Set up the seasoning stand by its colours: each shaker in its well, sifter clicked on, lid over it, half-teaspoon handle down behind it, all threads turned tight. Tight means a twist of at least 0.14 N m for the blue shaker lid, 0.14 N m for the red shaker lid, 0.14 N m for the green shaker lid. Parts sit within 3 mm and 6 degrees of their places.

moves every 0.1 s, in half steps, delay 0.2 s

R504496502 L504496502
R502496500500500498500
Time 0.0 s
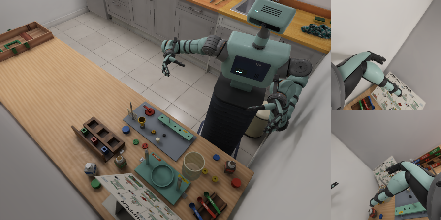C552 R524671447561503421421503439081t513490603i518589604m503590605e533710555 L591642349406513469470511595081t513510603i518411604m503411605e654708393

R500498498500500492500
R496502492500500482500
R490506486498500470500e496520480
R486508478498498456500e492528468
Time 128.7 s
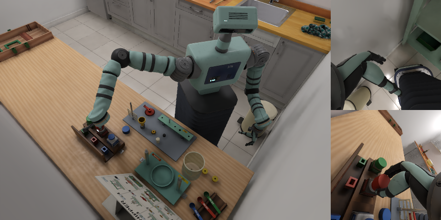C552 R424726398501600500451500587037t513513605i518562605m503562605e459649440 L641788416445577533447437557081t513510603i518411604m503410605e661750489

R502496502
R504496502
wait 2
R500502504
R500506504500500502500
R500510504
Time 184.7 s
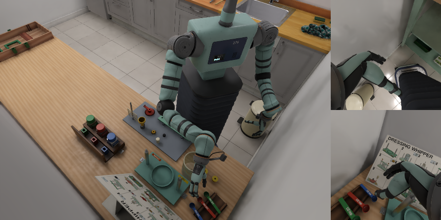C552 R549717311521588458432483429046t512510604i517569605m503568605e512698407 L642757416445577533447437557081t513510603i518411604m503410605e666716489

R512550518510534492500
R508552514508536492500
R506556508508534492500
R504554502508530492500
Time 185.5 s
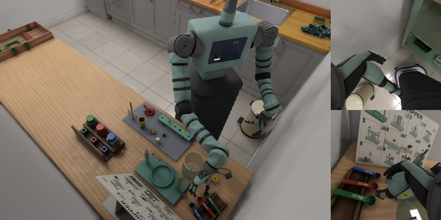C552 R553740316512592462405499469046t512510604i517569605m503568605e535700407 L642757416445577533447437557081t513510603i518411604m503410605e666716489

hold
hold
hold
hold
hold
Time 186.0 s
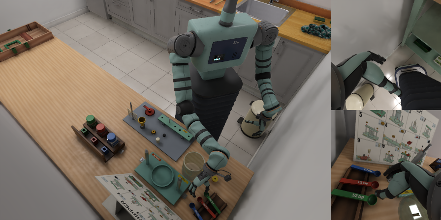C552 R552741316512592462404501472046t512510604i517569605m503568605e536699406 L642757416445577533447437557081t513510603i518411604m503410605e666716489

R498498500
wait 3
R498508496t501505500i500495500m500496500
R500518488t501509500m500498500
R502524486498498500500t500503500i500498500
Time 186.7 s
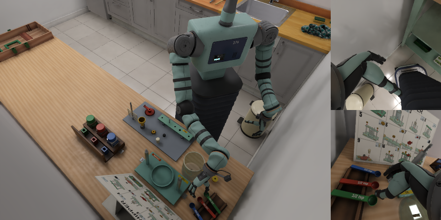C552 R552742315512592462404501472046t512510604i517569605m503568605e536699406 L642757416445577533447437557081t513510603i518411604m503410605e666716489

R502528488t500505500i500497500m500498500
R502526492t501515497i500490498m500494499
R500520496t500502500i500498500m500499500
R500510500t500496500i500502500
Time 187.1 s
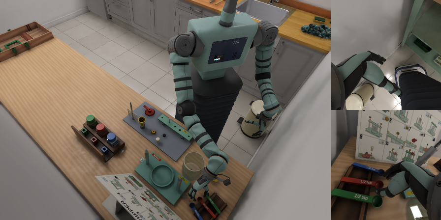C552 R553748312512592462404501471038t513515604i517565605m503566605e538696403 L642757416445577533447437557081t513510603i518411604m503410605e666716489

R500504502m500502501
Rt500494501
hold
hold
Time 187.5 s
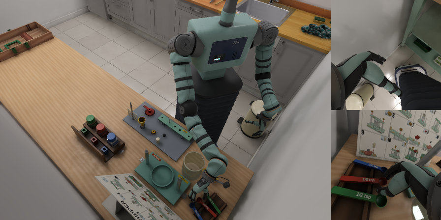C552 R553751312512591461404501471035t513517604i517563605m503564605e539694401 L642757416445577533447437557081t513510603i518411604m503410605e666716489

Rt500501500m500499500
Rt500507500i500495500m500494500
Rt500512500i500489500m500488500
Ri500489500
Rt500502499i500499500m500499499
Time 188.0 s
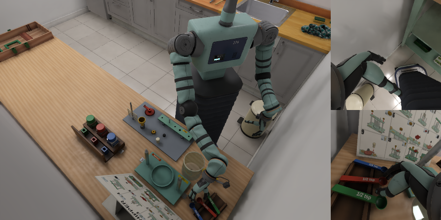C552 R553751311512591461404501471035t513516604i517564605m503563605e539694401 L642757416445577533447437557081t513510603i518411604m503410605e666716489

Rt501506498i500498499m500500499
Rt501511497i500495498m500499499
R498490502i500493498
R498482502i500493498m500497499
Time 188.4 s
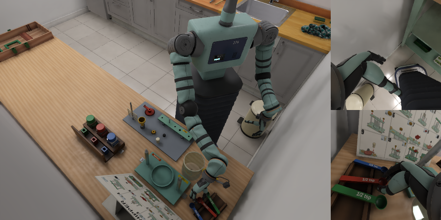C552 R553751312512591461404501471022t513523604i517558605m503556605e539694401 L642757416445577533447437557081t513510603i518411604m503410605e666716489

R498468502502496502500t501509498i500491498m500497499
R498454502506490506500e484502498
R494436500510486510500
R486420498514480512500t501510497
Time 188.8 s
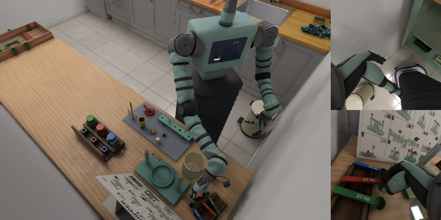C552 R553748312512592462405500470018t513525604i518557605m503554604e538695402 L642757416445577533447437557081t513510603i518411604m503410605e666716489

R470410496516476514500
R450408494516474518500
R432416493514474520500
R418428495514474520500e438486488
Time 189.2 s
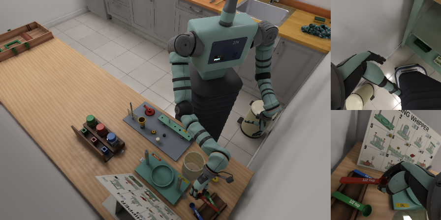C552 R549732311509596473410496456017t513525604i518556605m503554604e533694401 L642757416445577533447437557081t513510603i518411604m503410605e666716489

R406440497514472520500e428484489
R400448499512472522500e426484497
R400456505510474522500e424486503
R398464509510474522500e418486511
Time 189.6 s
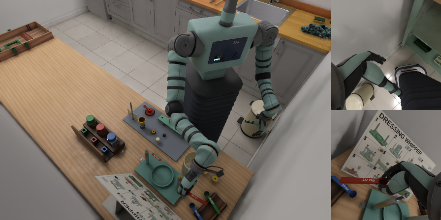C552 R532716310498599484423489438017t513525604i518556605m503554604e520692399 L642757416445577533447437557081t513510603i518411604m503410605e666716489

R398470515510474522500e416488519
R398470521508474524500e414486529
R398474529506474524500e410484539
R400478533506472524500e406478547
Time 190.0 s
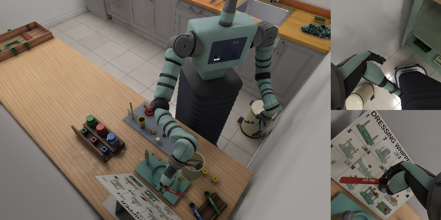C552 R509709312484598490439482422017t513525604i518556605m503554604e502689402 L642757416445577533447437557081t513510603i518411604m503410605e666716489

R400482539504474524500
R402484545502474524500
R404484551502474524500
R408488557500474524500
